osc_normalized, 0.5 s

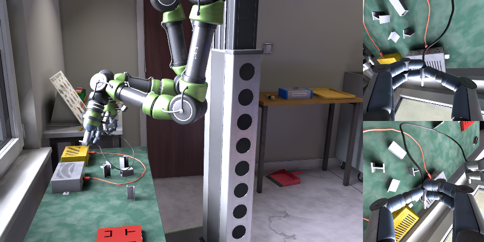R 351 -197 170, 23 50 -83, 50 67 55, 2, tips 0 -10 126, 12 8 130, -12 11 131. L 423 -72 176, 10 -33 -94, 50 83 -24, 2, tips 0 9 126, 12 -9 130, -12 -11 131. Base. Camera 498 1211 610, -31 -91 -26, -95 32 0

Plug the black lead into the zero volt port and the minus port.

[-0.056, -0.496, -0.210, -0.086, 0.112, 0.312, 1.00, 0.000, 0.000, 0.000, 0.000, 0.000, 0.000, 0.000, 0.000, 0.000, -0.297, -0.514, -0.081, -0.162, 0.188, 0.380, 1.00, 0.000, 0.000, 0.000, 0.000, 0.000, 0.000, 0.000, 0.000, 0.000, 0.000, 0.000, 0.000]
